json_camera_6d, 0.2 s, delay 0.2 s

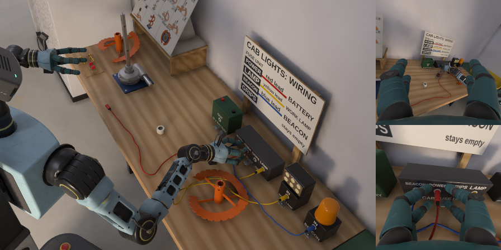R 194 94 1474, 85 -3 53, 46 54 -71, 23, tips 19 -19 131, 19 20 131, -19 19 131, -19 -19 131. L -370 -219 1352, 100 4 8, 5 46 -89, 112, tips 19 66 131, 19 -66 131, -19 -66 131, -19 66 131. Base. Camera 1180, 1 -70 -72
{"right": {"position": [0.194, 0.094, 1.474], "rotation": [0.262, -0.844, -0.468, 0.457, 0.536, -0.710], "gripper": 0.023, "thumb": [0.019, -0.019, 0.131], "index": [0.019, 0.020, 0.131], "middle": [-0.019, 0.019, 0.131], "ring": [-0.019, -0.019, 0.131]}, "left": {"position": [-0.370, -0.219, 1.352], "rotation": [0.069, -0.886, -0.458, 0.053, 0.461, -0.886], "gripper": 0.112, "thumb": [0.019, 0.066, 0.131], "index": [0.019, -0.066, 0.131], "middle": [-0.019, -0.066, 0.131], "ring": [-0.019, 0.066, 0.131]}, "base": [0.000, 0.000, 0.000]}

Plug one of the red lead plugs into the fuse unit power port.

{"right": {"position": [0.195, 0.095, 1.477], "rotation": [0.278, -0.850, -0.447, 0.490, 0.526, -0.695], "gripper": 0.023, "thumb": [0.019, -0.020, 0.131], "index": [0.019, 0.020, 0.131], "middle": [-0.019, 0.020, 0.132], "ring": [-0.019, -0.021, 0.131]}, "left": {"position": [-0.370, -0.219, 1.352], "rotation": [0.069, -0.886, -0.459, 0.053, 0.462, -0.885], "gripper": 0.112, "thumb": [0.019, 0.066, 0.131], "index": [0.019, -0.066, 0.131], "middle": [-0.019, -0.066, 0.131], "ring": [-0.019, 0.066, 0.131]}, "base": [0.000, 0.000, 0.000]}
